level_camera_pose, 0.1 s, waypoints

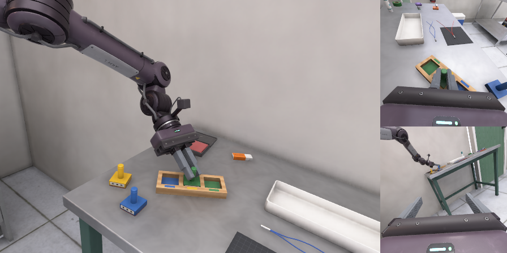R -524 380 27, 80 7 59, 55 27 -79, 110. L 48 335 473, 54 56 -63, -75 -1 -66, 13. Camera 1176, 5 41 91, 99 -12 0
R369595257580507559555527421110 L512584368554556437425499434013

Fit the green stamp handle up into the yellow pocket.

L512584368554556437424500435032
